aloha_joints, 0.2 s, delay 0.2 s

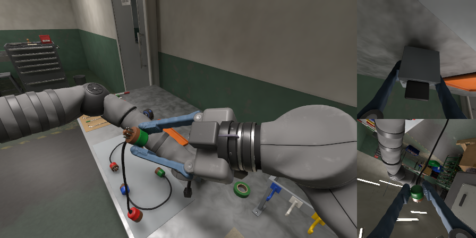R joints 68 50 -52 120 -65 67 -96, 380 -13 393, -23 92 -31, -75 -37 -54, 29. L joints 87 6 -120 81 -157 81 88, 675 29 32, 65 18 -74, -26 97 0, 63. Camera 242 -210 589, 65 54 -53, 65 -76 2
[1.525, 0.112, -2.086, 1.408, -2.739, 1.406, 1.529, 0.51, 1.179, 0.870, -0.915, 2.102, -1.137, 1.161, -1.679, 0.23]

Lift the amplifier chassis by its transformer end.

[1.583, 0.155, -1.929, 1.263, -2.320, 1.386, 1.129, 0.43, 1.206, 0.876, -0.956, 2.112, -1.157, 1.065, -1.368, 0.00]
